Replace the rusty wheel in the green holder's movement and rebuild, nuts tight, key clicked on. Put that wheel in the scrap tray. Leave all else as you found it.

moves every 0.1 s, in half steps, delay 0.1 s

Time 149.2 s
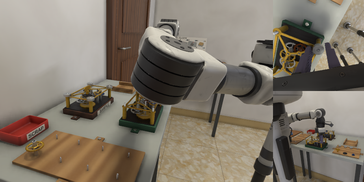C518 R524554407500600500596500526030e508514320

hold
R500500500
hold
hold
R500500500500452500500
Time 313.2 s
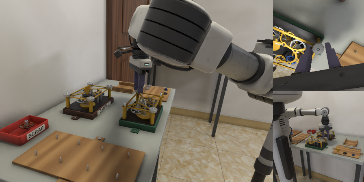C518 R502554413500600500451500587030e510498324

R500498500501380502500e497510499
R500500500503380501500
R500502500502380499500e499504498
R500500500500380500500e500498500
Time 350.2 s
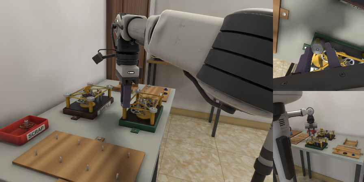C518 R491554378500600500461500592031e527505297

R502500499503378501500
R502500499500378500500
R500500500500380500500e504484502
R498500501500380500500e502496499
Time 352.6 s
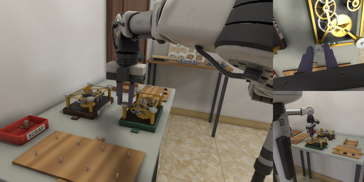C518 R491554378500600500595500469024e530496297

R500502500500622500500
R500502500500622500500e487546495
R499502503500622500500
R499502503500622500500
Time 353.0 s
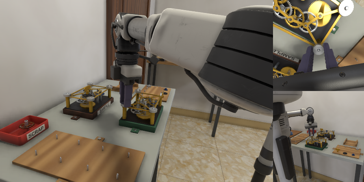C518 R491554378500600500535499406024e527504296

R499502503500622500500
R499502503502622499500e498506501
R499502503502622499500
R499502503500620500500e502496499
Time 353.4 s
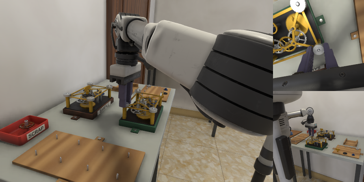C518 R491554378500600499448500414024e526509296

R501502504500620500500e502496499
R501502504502622499500
R501502504502622499500e500502500
R502502506502622499500e500498500
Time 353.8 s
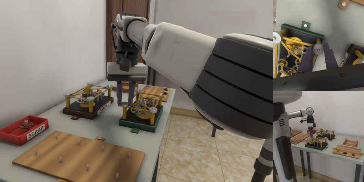C518 R491554378500600500401500487024e526510296

R502502506500622500500e498502501
R502502506500622500500e500498500
R503502505502622499500
R503502505501622497500e497504502
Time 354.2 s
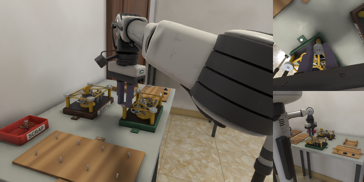C518 R491554378499600500428500569024e526509296

R503502505499622498500e499492503
R503500505500622500500
R502500503501622497500e502496499
R502500503501620497500e499494503
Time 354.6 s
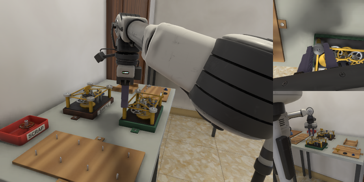C518 R491554378499600500509500600024e526510296

R502500503500612500510
R502500503500572500507
hold
R501500502500504500500
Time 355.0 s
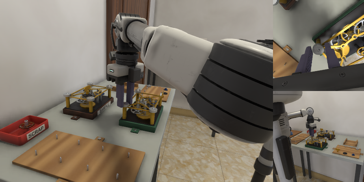C518 R491554378500600500567500574034e525511296

R500502500500492500500
R500500500500450500500
R502500499500406500500
R500500500500384500500
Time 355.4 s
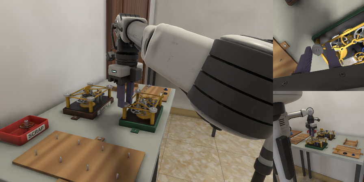C518 R491554378500600500547500588031e525511297

R500500500502380499500
R500500500503378501500e514458503
R499500498501378502500
R502500499500380500500
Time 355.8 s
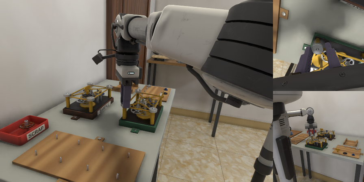C518 R491554378500600500461500592031e528503296

R500500500502380499500
R500500500502380499500e506486501
R500498500500380500500e503494501
R500500500500380500500e497506499
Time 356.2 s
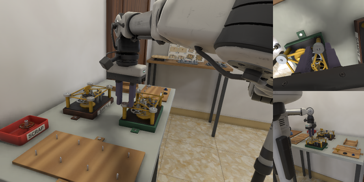C518 R491554378500600500404500528031e530496297

R500500500500380500500e500498500
R500500500501380502500e499506498
R500500500501378502500e502500499
R500500500500378500500e497508499
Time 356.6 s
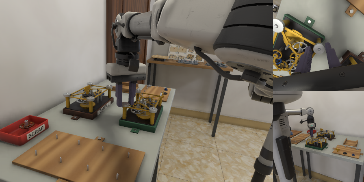C518 R491554378500600500418500442031e530496297

R500500500500380500500
R500500500500380500500e500500500
R500498500500380500500e501500497
R500500500503380501500e499510496
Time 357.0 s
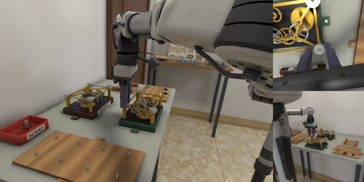C518 R491554378500600500494500400031e530496297

R500500500501380502500e502498499
R500500500500378500500e501496502
R500500500500378500500e499496503
R500500500500380500500
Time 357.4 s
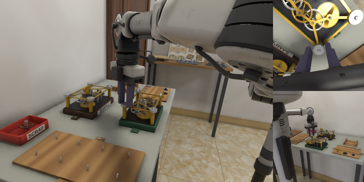C518 R491554378500600500575500433031e530496297

R500500500500388500489
R500500500500428500500
hold
hold
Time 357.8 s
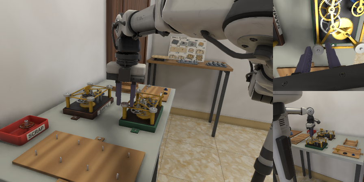C518 R491554378500600500600500492030e532490298

hold
hold
R502500499500500500495
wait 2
R502500499500550500500e491528494
R502500499500600500500
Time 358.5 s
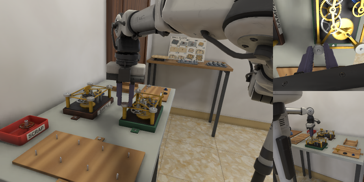C518 R491554378500600500599500488024e532490298

R501500502500620500500
R501500502500620500500
R501500502500620500500
R501500502499620498500e485546496
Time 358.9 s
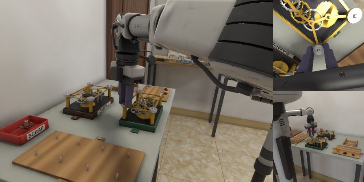C518 R491554378500600500555500416024e529499296

R499500503500622500500
R499500503500622500500
R499500503500620500500
R499500503500620500500e497510499
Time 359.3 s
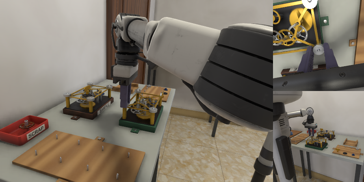C518 R491554378500600500469500405024e526508296

R501500504500622500500e498502501
R501500504500622500500
R501500504500622500500e499496503
R501500504502620499500
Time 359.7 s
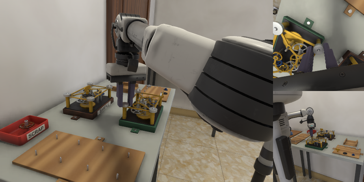C518 R491554378499600499406499465024e526511296

R502500506502620499500e500500500
R502500506499622498500e498492504
R502500506500622500500
R503500505502622499500e500502500
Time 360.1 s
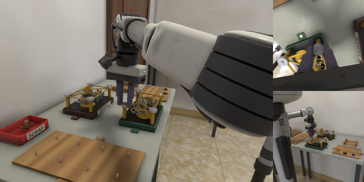C518 R491554378499600499414500551024e526509296

R503500505501622497500e502494499
R503500505499620498500
R503500505499620498500e500496500
R503500505501622497500e500496500
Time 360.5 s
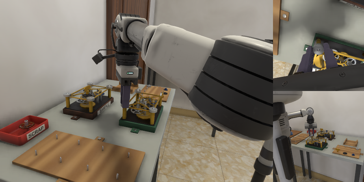C518 R491554378499600500486500599024e526511296

R502500503501622497500
R502500503499612498510
R502500503500572500507
hold
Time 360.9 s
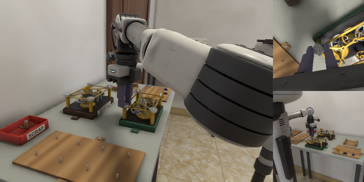C518 R491554378500600499564501577024e525513297

hold
R501500502500492500500
R500502500500450500500
R500500500502404499500
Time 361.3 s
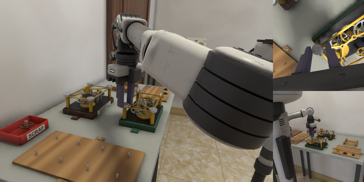C518 R491554379500600500563500578030e525514297

R500500500502384499500
R500500500500380500500
R500500500500380500500
R500500500501380502500e516456499
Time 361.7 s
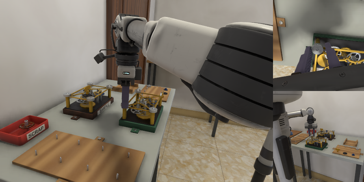C518 R491555378500600500483500599030e526508297

R499500498501380502500
R501500497502378499500
R500498500502378499500
R500500500500380500500e506484501
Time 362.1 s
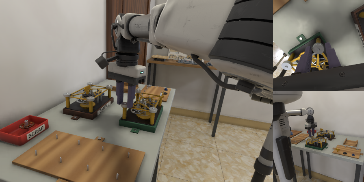C518 R491555378500600500412500548030e529499297

R500500500500380500500e503492501
R500500500501380502500e499506498
R500498500501380502500e502500499
R500500500500380500500e500500500
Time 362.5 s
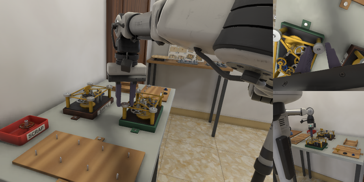C518 R491555378500600500408500462030e530496297

R500500500500378500500e499496503
R500500500500380500500e499504498
R500500500501380502500e501504497
R500500500501380502500e499504498
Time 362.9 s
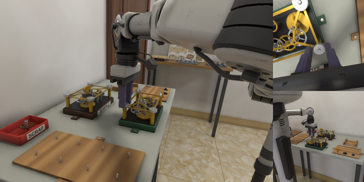C518 R491554378500600500472500404030e530496297

R500500500502380499500e502498499
R500500500502378499500e503492501
R500500500500378500500e500500500
R500500500500380500500e500500500
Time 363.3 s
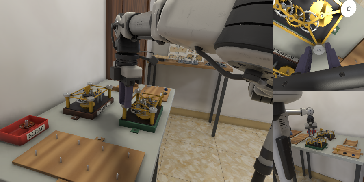C518 R491554378500600500558500419030e530496297

R500500500500380500500e498504501
R500500500500388500482
R500500500500430500500
R500500500500474500500
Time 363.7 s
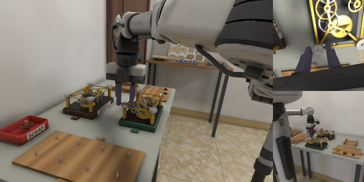C518 R491555378500600500599500487030e531495297

hold
hold
R500500500500500500500
hold
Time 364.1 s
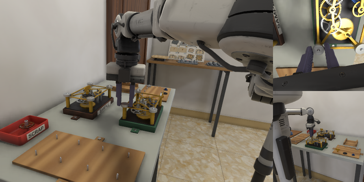C518 R491555378500600500600500492024e531494298

hold
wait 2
R500500500500546500500e492524496
R500500500500592500500
R500500500500608500500
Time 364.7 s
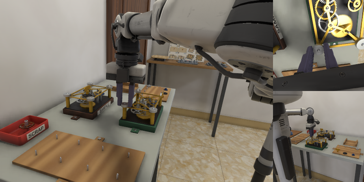C518 R491555378500600500595500470023e530496297

R500500500500608500500
R500500500500610500500e486542497
R500500500500610500500
R499500503500610500500
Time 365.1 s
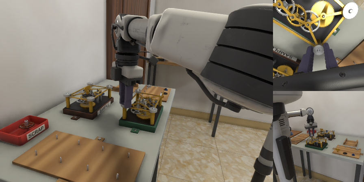C518 R491555378500600500544500410023e528504296

R499500503498610501500
R499500503500610500500
R499500503500610500500e498502501
R499500503500610500500
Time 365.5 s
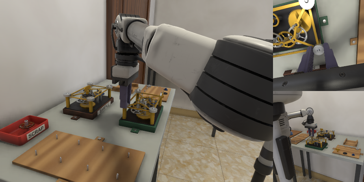C518 R491555378500600500465500406023e526511296

R499500506500610500500e497504502
R499500506500612500500e501488502
R499500506500612500500
R501500504501610502500e497508502
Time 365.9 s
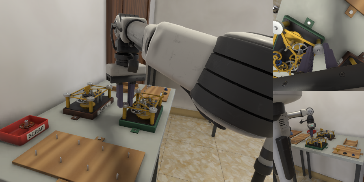C518 R491555378500600500407500462023e526510296

R502500506501610502500e501494502
R502498506500610500500
R502498506500610500500e497504502
R502498506502612499500e502494499
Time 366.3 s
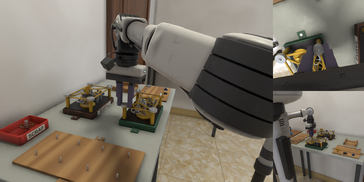C518 R491555378500600499409500541023e526510296

R503498505502610499500
R503498505502598499500
R503498505501586497500e498500501
R503498505501574497500e504480499
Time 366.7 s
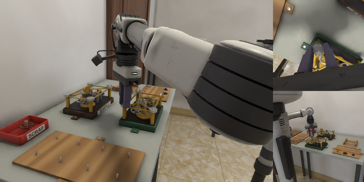C518 R491555378499600500462500593023e525512296

R503498505500564500500
R503498505500552500500
R505498504500540500500
R504498502502522499500
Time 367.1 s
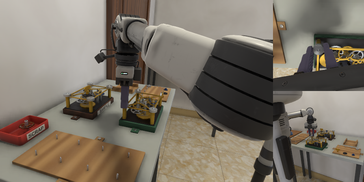C518 R491555378499600500505500600023e526511296

R504498502501508497500
hold
hold
R502498503500520500500
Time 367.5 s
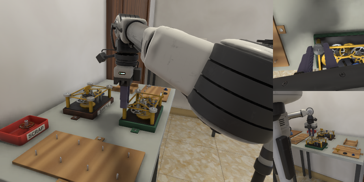C518 R491555378500600500512500599023e525511296

R502498503500538500500
R504498502500530500500
hold
hold
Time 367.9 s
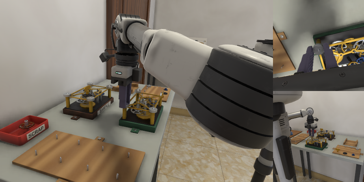C518 R491555378499600500530500595023e525513296

R502498503499522498500e506470501
R502498503499540498500e507466500
R502498503500530500500
hold
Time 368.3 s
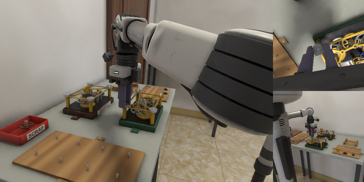C518 R491555378500600500546500589023e526509296

hold
R502498503502522499500
R502498503502540499500
R502498503500532500500
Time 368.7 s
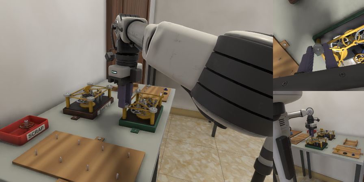C518 R491555378500600500556500583023e526510296

hold
hold
R500500500500500500500
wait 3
R500500500500500500510
R500500500500500500509
hold
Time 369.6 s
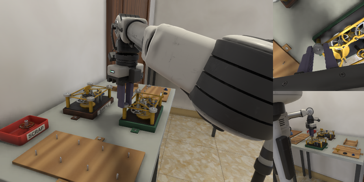C518 R491555378499600500563500578023e526511296

hold
hold
hold
R500498500
R501486502500502500500
